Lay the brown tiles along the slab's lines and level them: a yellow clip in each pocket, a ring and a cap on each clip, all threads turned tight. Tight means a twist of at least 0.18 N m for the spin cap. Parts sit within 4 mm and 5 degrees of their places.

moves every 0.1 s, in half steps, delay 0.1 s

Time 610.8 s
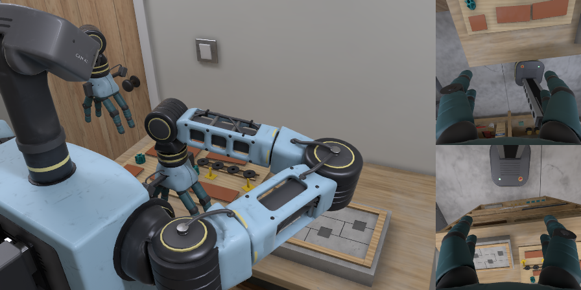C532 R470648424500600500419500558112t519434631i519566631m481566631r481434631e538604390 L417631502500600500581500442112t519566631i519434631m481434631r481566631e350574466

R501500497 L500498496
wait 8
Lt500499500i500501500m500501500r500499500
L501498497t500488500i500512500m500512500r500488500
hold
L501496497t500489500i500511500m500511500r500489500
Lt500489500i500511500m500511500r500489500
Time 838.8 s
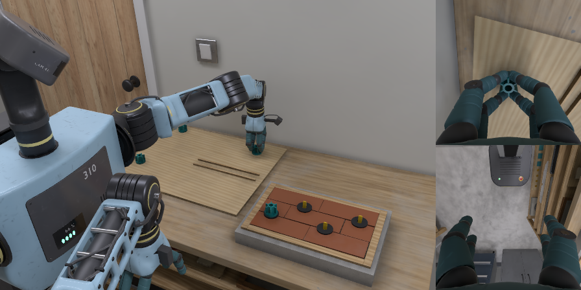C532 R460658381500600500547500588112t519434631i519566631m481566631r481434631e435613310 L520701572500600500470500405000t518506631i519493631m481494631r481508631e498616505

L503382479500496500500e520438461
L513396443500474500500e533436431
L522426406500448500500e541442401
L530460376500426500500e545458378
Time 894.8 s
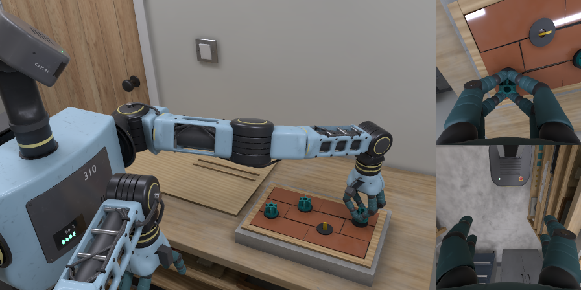C532 R460658381500600500547500588112t519434631i519566631m481566631r481434631e435614310 L580688463499600501437499578000t519505630i519493630m481490629r481506629e508617441

L497498501499654502500
L497496498498646499500
L497496498498634499500t500492496i500514492m501502499r501494497
L497496498498608499500t500497499i500506498m500501500r500497499
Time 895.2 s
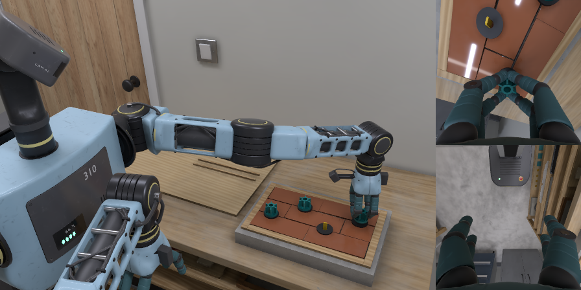C532 R460658381500600500547500588112t519434631i519566631m481566631r481434631e435614310 L580688463499600501521500598000t519505630i519493630m481490629r481506629e508617442

L497496498500582500500t500501500i500499500m500499500r500501500
L497496498500556500500t500503500i500497500m500497500r500503500
L497496498500536500500t500505500i500496500m500495500r500505500
L496498500500510500500t500513500i500490499m500487501r500512500
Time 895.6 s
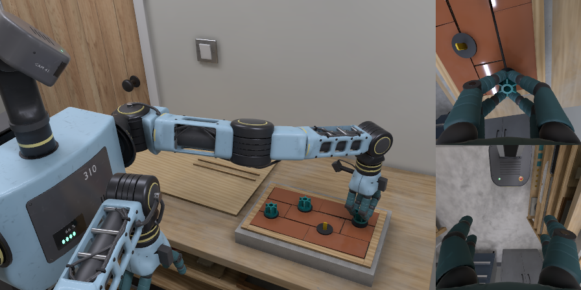C532 R460658381500600500547500588112t519434631i519566631m481566631r481434631e435614310 L580688463499600500568501573000t519506630i519490631m481489629r481508630e508617442

L496498500500486500500t500513501i500489500m500486502r500513501
L496498500501450498500t500512501i500492500m500485502r500508501
L497496501501416498500t500505500i500497500m500495501
L496496500501384498500t500501501m500503501
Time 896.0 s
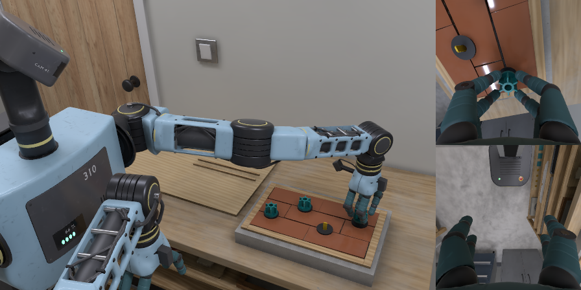C532 R460658381500600500547500588112t519434631i519566631m481566631r481434631e435614310 L580688463499600500566501575023t519520631i519480631m481476630r481519630e508618442

L496496500501364498500t500499500m500506500
L497496498503352499500
L497496498502348501500
L497496498500346500500
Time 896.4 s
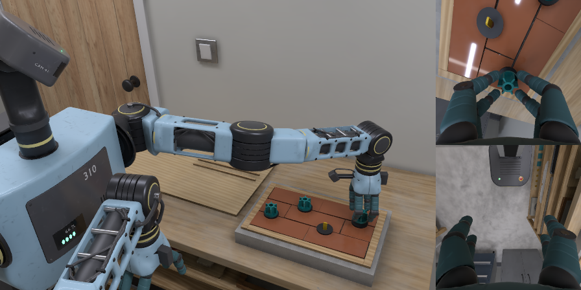C532 R460658381500600500547500588112t519434631i519566631m481566631r481434631e435614310 L580688463499600501500499600025t519521631i519480631m481479631r481520630e508619441

L497498501501346498500
L496498500501346498500
L497498501501346498500e506472510
L496498500501346498500
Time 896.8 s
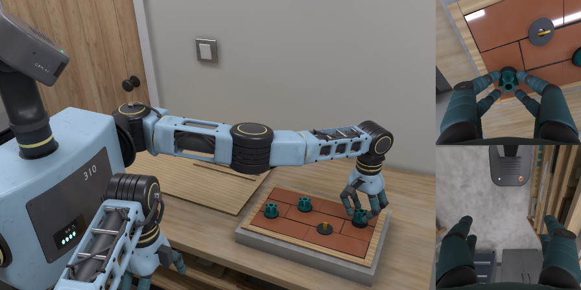C532 R460658381500600500547500588112t519434631i519566631m481566631r481434631e435614310 L580688463499600501422499563024t519520631i519480631m481479631r481520630e508621441

L497496498501346498500
L497496498503346499500
L497496498503346499500
L497498498503346499500e503488506
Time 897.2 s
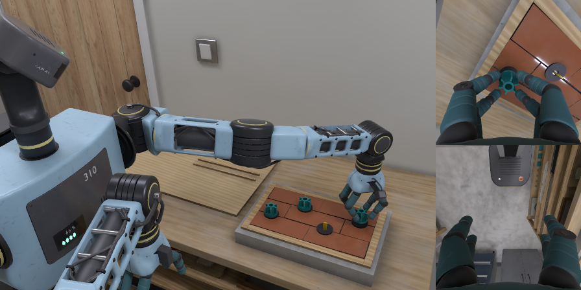C532 R460658381500600500547500588112t519434631i519566631m481566631r481434631e435614310 L580688463499600500402499478024t519520631i519480631m481479631r481520630e508618441

L496498500501346498500
L497498501501346498500
L497498501501346498500e501502503
L496498500503346499500
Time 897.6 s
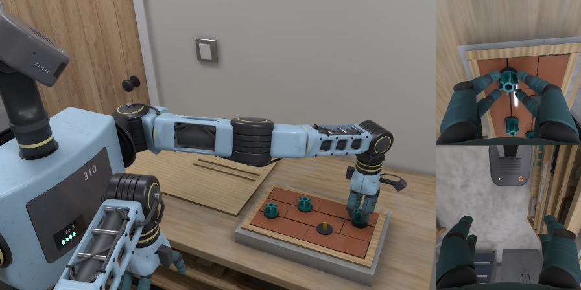C532 R460658381500600500547500588112t519434631i519566631m481566631r481434631e435614310 L580688463499600500455500410024t519520631i519480631m481479631r481520630e508616442

L497498498503346499500
L497496498503346499500e500504500
Re498492499 L497498498501346498500
L496496500501362498500
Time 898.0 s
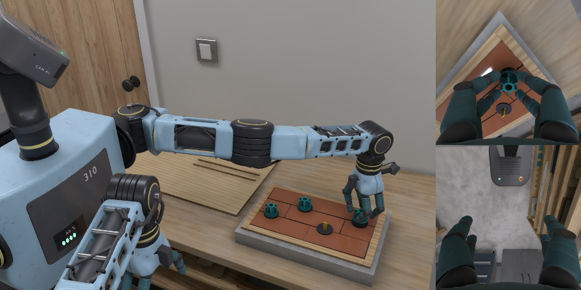C532 R460658381500600500547500588112t519434631i519566631m481566631r481434631e435615310 L580688463498600501531501405024t519520631i519480631m481479631r481520630e508617442

L496498500503386499500t500497500i500503500m500503500r500498500
L496498500503420499500t500496500i500504500m500504500r500496500
L497498498501448498500t500496500m500504500
L498498499500472500500t500496500i500504500m500504500r500496500
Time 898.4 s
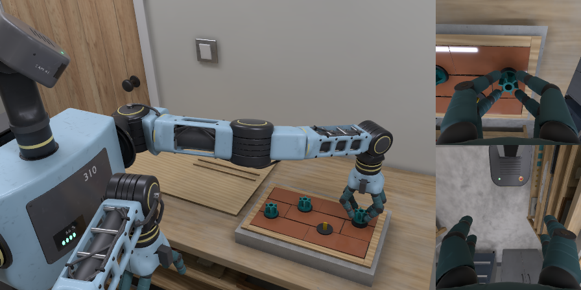C532 R460658381500600500547500588112t519434631i519566631m481566631r481434631e435613310 L580688463499600501591501458020t519518631i519482631m481481631r481518630e508618441

Lt500496500i500504500m500504500r500496500
Lt500496500i500504500m500504500
L496498500t500496500i500504500m500499500r500496500
Lt500495500i500504500
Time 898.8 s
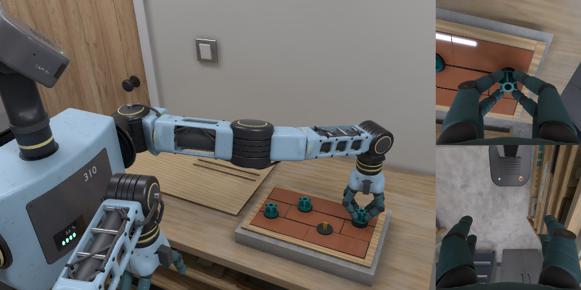C532 R460658381500600500547500588112t519434631i519566631m481566631r481434631e435613310 L580688463499600500595501470012t519514631i519486631m481484631r481514630e508618442

L496498500t500495500i500504500r500496500
Lt500495500i500504501
L496498500500510500500t500495500i500499500r500496501
L496498500500530500500t500499500i500501500m500501500r500500501
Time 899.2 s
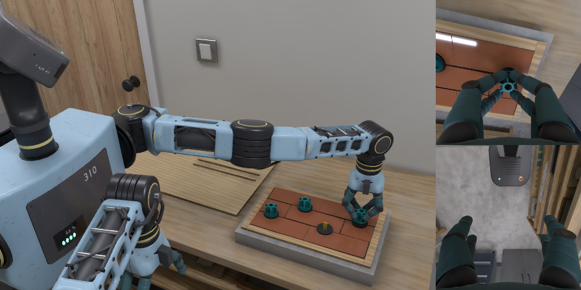C532 R460658381500600500547500588112t519434631i519566631m481566631r481434631e435613310 L580688463499600500595501469003t519508631i519489631m481483631r481511631e508618442

L496498500500562500500t500497498i500507497m500508498r500494498
L496498500498600499500t500494496i500514494m500514495r500488494
L497498501498630499500t500493496i500515493m500514494r500487493e501496503
L497498501498646499500t500492496m500511495
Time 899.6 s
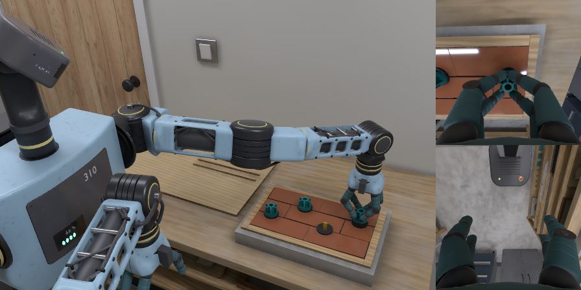C532 R460658381500600500547500588112t519434631i519566631m481566631r481434631e435613310 L580688463499600501582501443000t519506630i519491631m481488630r481508630e508618441

L496498500499652502500i500514493m500507497e502492508
L496496500499654502500
L496498500499656502500
L496498500497656501500e501496505
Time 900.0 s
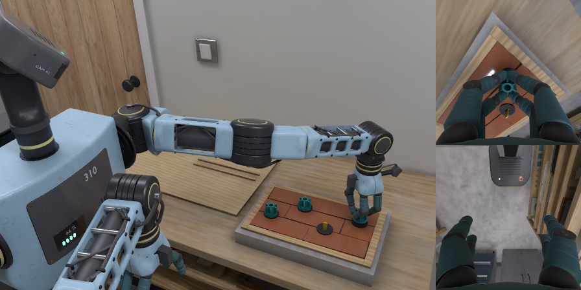C532 R460658381500600500547500588112t519434631i519566631m481566631r481434631e435613310 L580688463499600501511501401000t519505630i519492630m481491628r481506629e508617442

L496498500497654501500
L496498500497654501500
Re498502499 L496498500499654502500e502494508
L496498500500654500500
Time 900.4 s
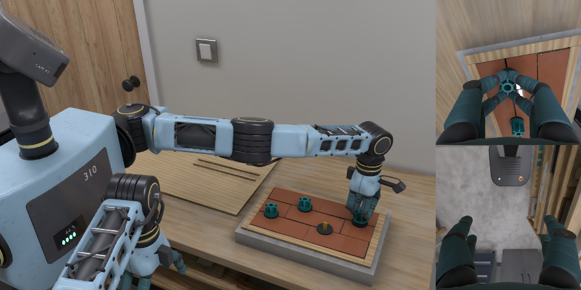C532 R460658381500600500547500588112t519434631i519566631m481566631r481434631e435613310 L580688463499600500429499429000t519505630i519492630m481491628r481506629e508616442

L497496501499654502500
L497496501497656501500
L497498501499656502500e503496511
L496498500497656501500
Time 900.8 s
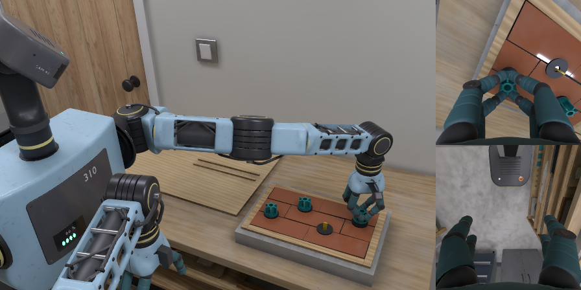C532 R460658381500600500547500588112t519434631i519566631m481566631r481434631e435613310 L580688463499600501400499499000t519505630i519492630m481491628r481506629e509615443

L496498500500654500500
L497498501500654500500e500492507
L498498499500654500500m500507497r500491496
L498496499499654502500
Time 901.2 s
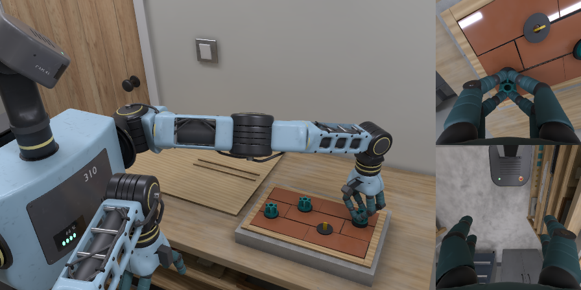C532 R460658381500600500547500588112t519434631i519566631m481566631r481434631e435613310 L580689463499600501446499584000t519505630i519492630m481491628r481506629e509613443

L498496499499650502500
L497498498499640502500e503494511
L497498498497622501500t500495498i500509496m500504498r500495498
L496496500498596499500t500499500i500501500m500501500r500499500
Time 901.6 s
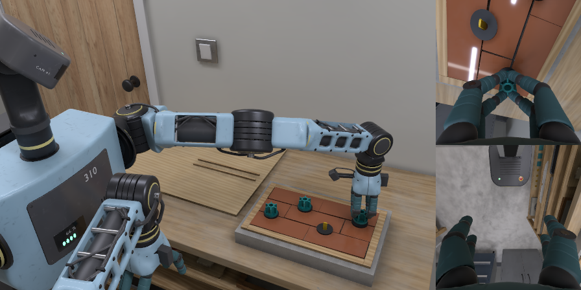C532 R460658381500600500547500588112t519434631i519566631m481566631r481434631e435613310 L580689463499600501520500598000t519505630i519492630m481492628r481507630e509612444

L496496500500570500500t500502500i500498500m500498500r500502500
L496496500500546500500t500504500i500496500m500496500r500504500
L497498498t500510500i500493500m500491501r500508500
L496498500500498500500t500512501i500490500m500485502r500511500
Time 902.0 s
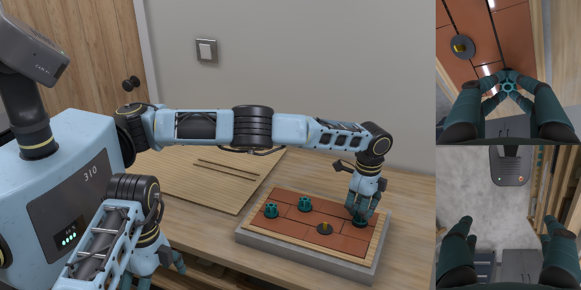C532 R460658381500600500547500588112t519434631i519566631m481566631r481434631e435613310 L580689463499600501570500571002t519507630i519489631m481490628r481509630e509611445

L496498500501470498500t500512501i500492500m500483502
L496498500501432498500t499509501i500495500m500485502r500506501
L497498498501400498500t499503500m500497501
L497498498501372498500m500505501e501510498
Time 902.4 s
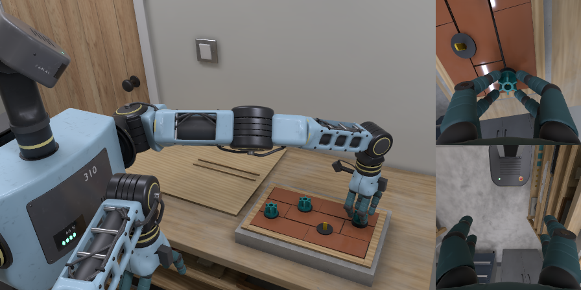C532 R460658381500600500547500588112t519434631i519566631m481566631r481434631e435613310 L580689463499600501561500579024t519521631i519480631m481475630r481519630e509611445

L497498498501358498500t500498500
L496498500501350498500m500505500
L496498500501348498500e501512498
L496498500501346498500
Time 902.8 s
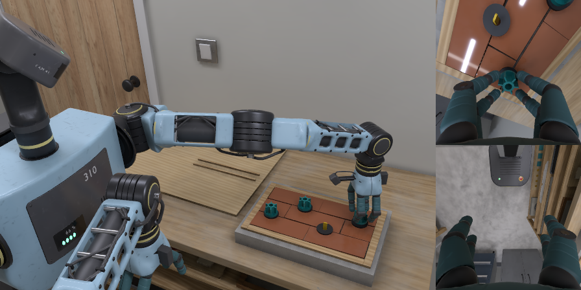C532 R460658381500600500547500588112t519434631i519566631m481566631r481434631e435613310 L580689463499600501489499599024t518520631i519480631m481479631r481520631e509613443

L496498500500346500500
L496498500500346500500e501512503
L498498499501346498500
L497498501503346499500
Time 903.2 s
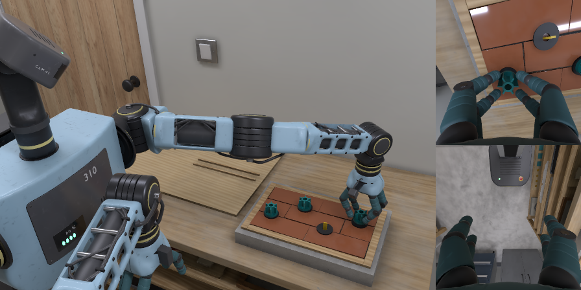C532 R460658381500600500547500588112t519434631i519566631m481566631r481434631e435613310 L580689463499600500416499554024t518520631i519480631m481479631r481520631e509615443

L496498500503344499500e497508501
L496498500501344498500
L497496498501346498500
L497496498501346498500
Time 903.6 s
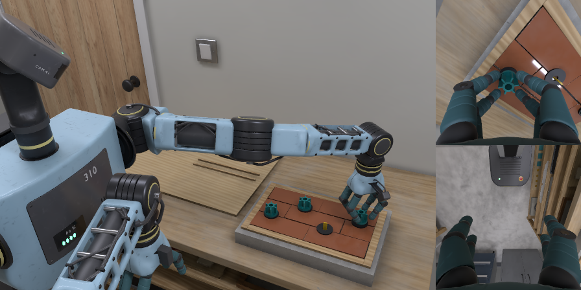C532 R460658381500600500547500588112t519434631i519566631m481566631r481434631e435613310 L580689463498600501402499478024t518520631i519480631m481479631r481520631e509616442

L497498501503346499500e501506503
L497498501503346499500
L497498501501346498500
L496498500501346498500
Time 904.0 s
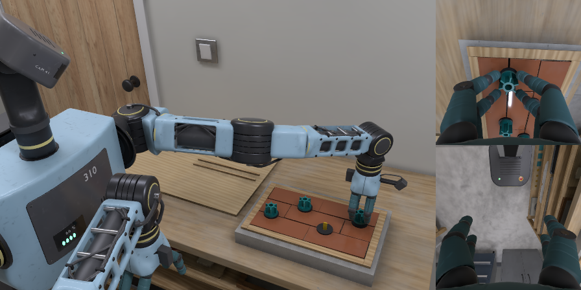C532 R460658381500600500547500588112t519434631i519566631m481566631r481434631e435613310 L580689463498600500466500406024t518520631i519480631m481479631r481520631e509617442

L496498500501346498500e498504499
L496498500503346499500
L497498498503354499500
L497498498503374499500
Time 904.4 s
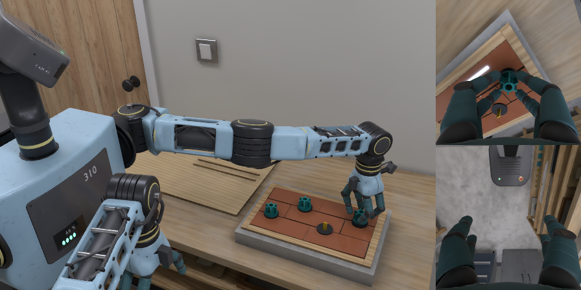C532 R460658381500600500547500588112t519434631i519566631m481566631r481434631e435613310 L580689463499600500542501409024t518520631i519480631m481479631r481520631e508617442

L497498498503402499500t500495500i500505500m500505500r500495500
L496498500501434498500
L496498500500462500500t500495500m500505500r500495500
L496498500500482500500t500495500i500505500m500505500r500495500
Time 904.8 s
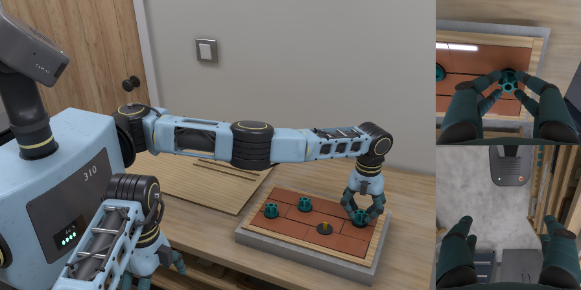C532 R460658381500600500547500588112t519434631i519566631m481566631r481434631e435613310 L580689463499600501592501462018t518517631i519482631m481482631r481517631e508619441

Lt500501500i500505500m500500499r500495500
Lt500501500r500495500
Li500505500r500495500
Li500505500r500494500
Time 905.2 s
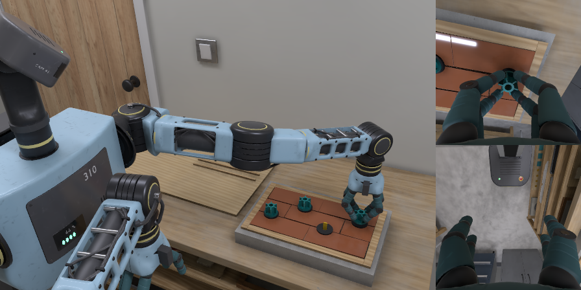C532 R460658381500600500547500588112t519434631i519566631m481566631r481434631e435613310 L580689463499600501595502469013t518516631i519487631m481483631r481512631e508619441

Li500505500m500499500r500500499
Lt500497499i500503499m500503500r500496498
L498498499500506500500t500493497i500508495m500509497r500490495
L498498499500528500500t500490496i500512493m500514495r500485493e500492507
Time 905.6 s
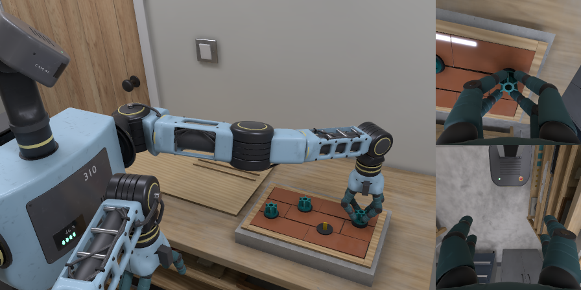C532 R460658381500600500547500588112t519434631i519566631m481566631r481434631e435613310 L580689463499600501595502469009t518516631i519491631m481483631r481511631e508619441

L497498501498558499500i500512494
L496496500498596499500t500495498m500508497r500489495
L496496500498626499500i500510495
L496496500500646500500i500511495m500508497r500489495
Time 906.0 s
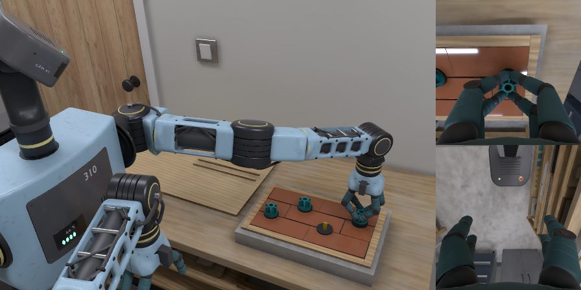C532 R460658381500600500547500588112t519434631i519566631m481566631r481434631e435613310 L580689463499600500583501444000t518509629i519494629m481490628r481505629e508618442

L496496500499652502500e503496506
L496496500499654502500
L496496500497654501500i500510495r500489494
L496496500497656501500
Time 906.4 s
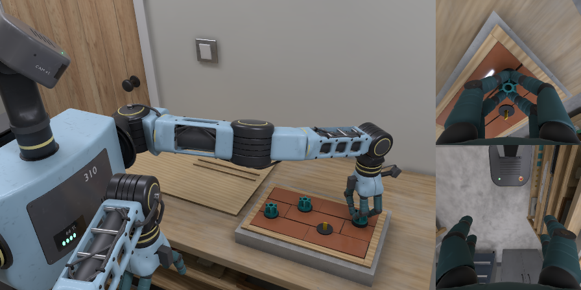C532 R460658381500600500547500588112t519434631i519566631m481566631r481434631e435614310 L580689463499600501513501401000t519509629i519495629m481490629r481505629e508617442

L496498500497656501500e503496506
L497498498499656502500
L496496500500654500500
L496498500500654500500
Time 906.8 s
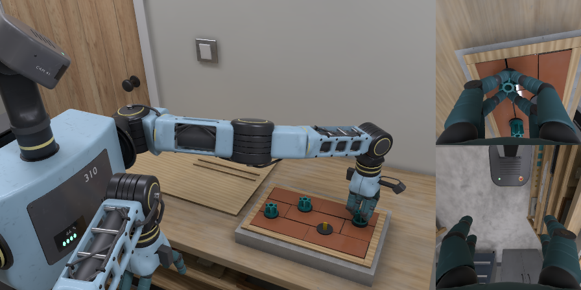C532 R460658381500600500547500588112t519434631i519566631m481566631r481434631e435613310 L580689463499600500439500421000t519509629i519495629m481490629r481505629e509617442

Re498500499 L496496500497654501500e502490508
L496496500499654502500
L497496501499654502500
L496496500499654502500e501492510
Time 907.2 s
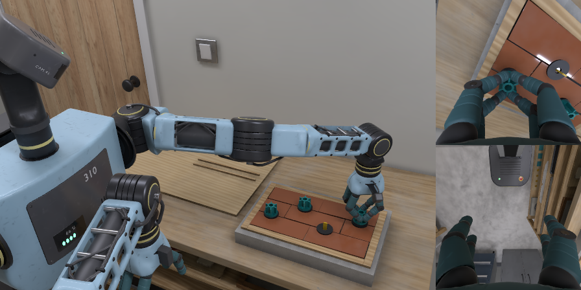C532 R460658381500600500547500588112t519434631i519566631m481566631r481434631e435613310 L580689463499600500400499509000t519509629i519495629m481490629r481505629e509615442

L497498498499656502500
L497498498499656502500
L496498500497656501500
L496496500497654501500e505492512
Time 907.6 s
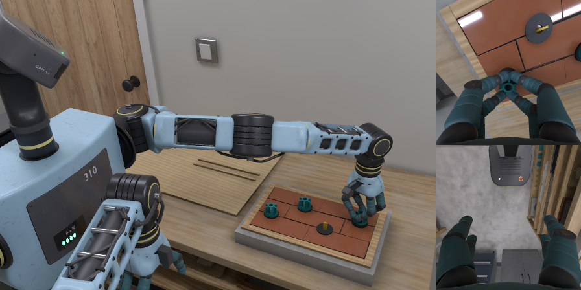C532 R460658381500600500547500588112t519434631i519566631m481566631r481434631e435613310 L580689463499600501445499583000t519509629i519495629m481490629r481505629e509614443

L496496500497650501500
L496496500500642500500
L497496498500626500500t500497499i500507497m500505498r500493496
L497496498500598500500t500499499i500502499m500501499r500498499
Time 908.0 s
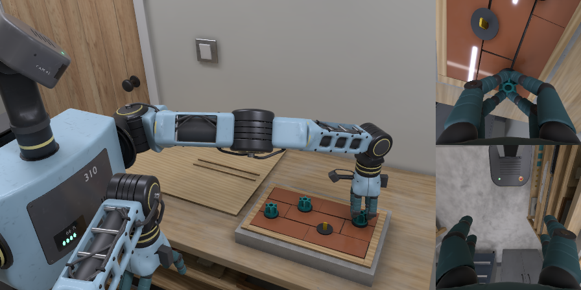C532 R460658381500600500547500588112t519434631i519566631m481566631r481434631e435613310 L580690463499600500528500596000t519509629i519495629m481490629r481505629e509612445

L497496498500572500500t500502500i500498500m500498500r500502500
L496496500500546500500t500504500i500496500m500496500r500503500
L496498500500526500500t500507501i500491500m500493501r500509500
L496498500500500500500i500488501m500493502r500513501e502498508
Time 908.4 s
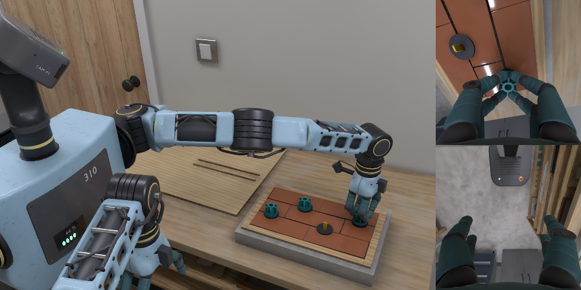C532 R460658381500600500547500588112t519434631i519566631m481566631r481434631e435613310 L580689463499600501570500572003t519511629i519492630m481489629r481508630e509612445

L496498500500474500500t500506502
L496498500501436498500i500494501m500496501r500507501
L496498500501404498500t500503501m500497501
L497498498501374498500
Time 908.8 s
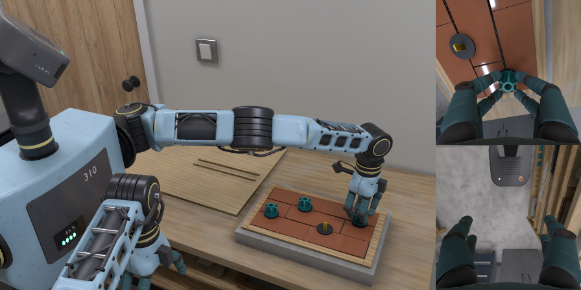C532 R460658381500600500547500588112t519434631i519566631m481566631r481434631e435613310 L580689463499600501563500578021t519518630i519481631m481482630r481519631e509612445

L497498498501358498500e501512498
L498498499501350498500
L497498501501348498500
L497498501501346498500e500512500
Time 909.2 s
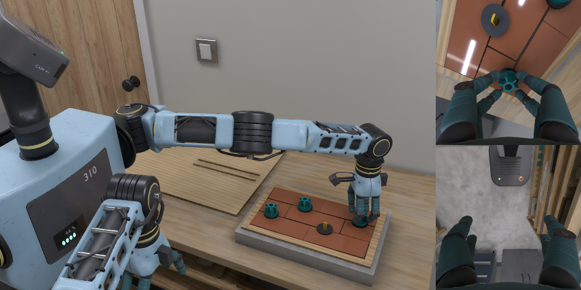C532 R460658381500600500547500588112t519434631i519566631m481566631r481434631e435613310 L580690463499600501491499600023t519520631i519481631m481480631r481520631e509613444

L496498500501346498500
L496496500501346498500
L496496500501346498500e502508501
L497498498501346498500
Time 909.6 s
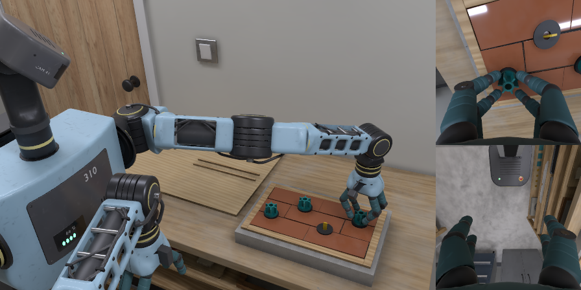C532 R460658381500600500547500588112t519434631i519566631m481566631r481434631e435613310 L580690463499600501417499556023t519520631i519481631m481480631r481520631e509615443

L497498498501346498500
L497498498501346498500
L496498500501346498500e502510501
L496498500501346498500
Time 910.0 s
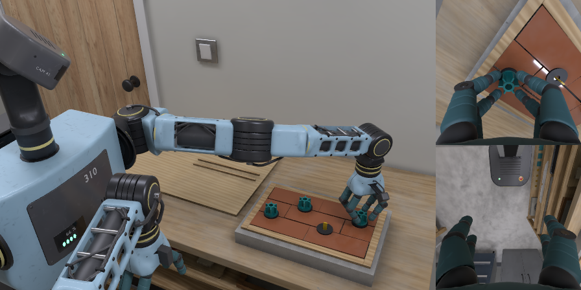C532 R460658381500600500547500588112t519434631i519566631m481566631r481434631e435613310 L580689463499600501405499470023t519520631i519481631m481480631r481520631e508616442

L497498501501346498500
L497498501501344498500e502510504
L498498499501344498500
L496498500501346498500e502506501
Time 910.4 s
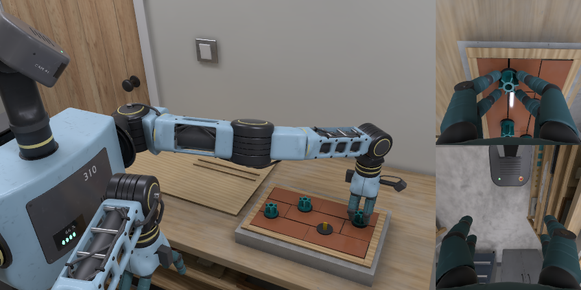C532 R460658381500600500547500588112t519434631i519566631m481566631r481434631e435613310 L580689463499600501453500412023t519520631i519481631m481480631r481520631e508618442

L496498500503346499500
L496498500503346499500e499506502
L496498500503352499500
L497498498501372498500
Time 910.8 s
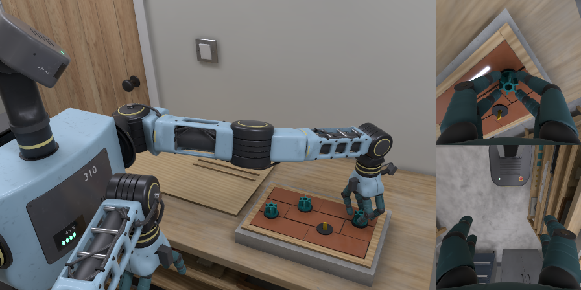C532 R460658381500600500547500588112t519434631i519566631m481566631r481434631e435613310 L580690463499600501550501413023t519520631i519481631m481480631r481520631e508619442

L497496498501400498500t500496500i500504500m500505500r500496500
L497498498501432498500
L496498500500458500500t500496500i500504500e500500504
Lt500496500i500504500m500505500r500496500
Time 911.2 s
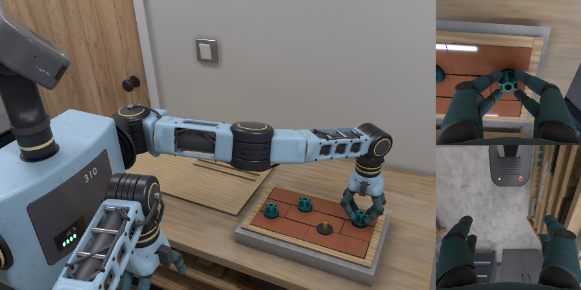C532 R460658381500600500547500588112t519434631i519566631m481566631r481434631e435613310 L580689463499600501592501461018t519517631i519483631m481483631r481517631e508619441

L497496501500492500500t500496500i500504500m500505500r500496500
Lt500496500i500504500m500505500r500496500
Lt500496500i500504500m500505500r500496500
Lt500496500i500504500m500505500r500496500
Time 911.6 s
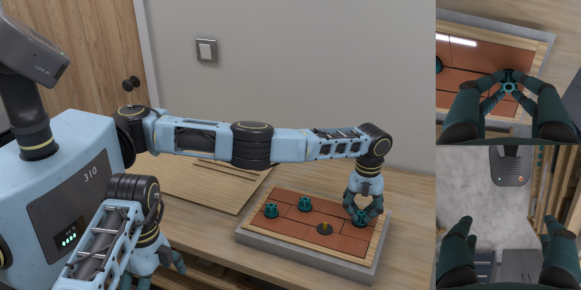C532 R460658381500600500547500588112t519434631i519566631m481566631r481434631e435613310 L580689463499600501595501469009t519513631i519487631m481488631r481513631e508619441

L497498498500502500500t500496500i500504500m500505499r500496500
L496498500500532500500t500496500i500504500m500506499r500496500
L496500500500576500500t500496500i500504500m500504500r500496500
L496500500497612501500t500499500i500501500m500501500r500499500e500494507
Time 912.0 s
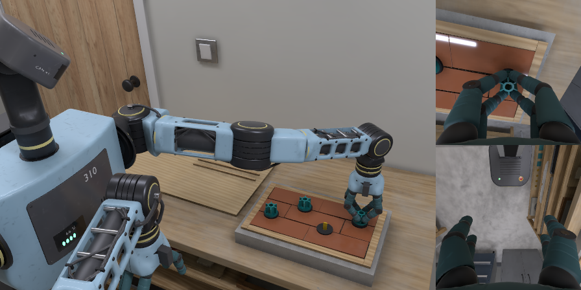C532 R460658381500600500547500588112t519434631i519566631m481566631r481434631e435613310 L580689463499600501594501466001t519508631i519491631m481492631r481510631e508619442

L497500498497630501500t500495497i500510495m500509495r500490495
L498500499497636501500t500489494i500519490m500518490r500481490
L497500501500638500500t500485491i500525485m500524485r500475485
L496498500500638500500t500486492m500522486r500476486e502500501
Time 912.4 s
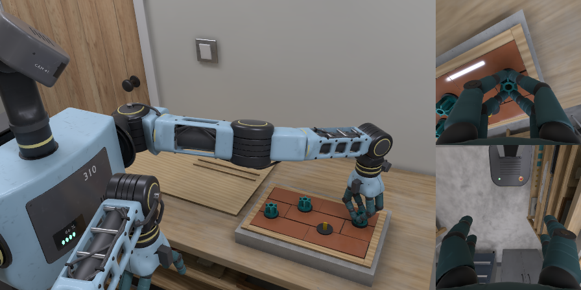C532 R460658381500600500547500588112t519434631i519566631m481566631r481434631e435613310 L580689463499600500560501420000t519506630i519492631m481494631r481509631e508618442

L496498500500638500500t500487493i500523486
L496498500497638501500
L496498500497638501500e505492507
L496498500497638501500
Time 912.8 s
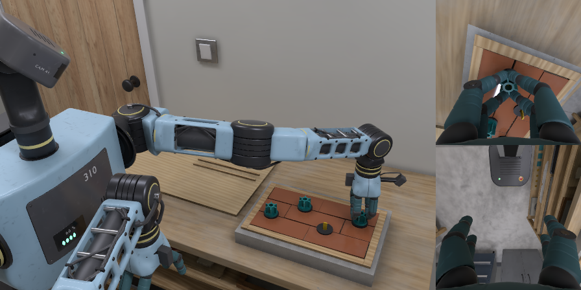C532 R460658381500600500547500588112t519434631i519566631m481566631r481434631e435613310 L580690463499600501474501403000t519505629i519493630m481495630r481508630e508618442

L496498500499638502500
L496498500500638500500
L496498500499638502500e503498506
L496498500497638501500
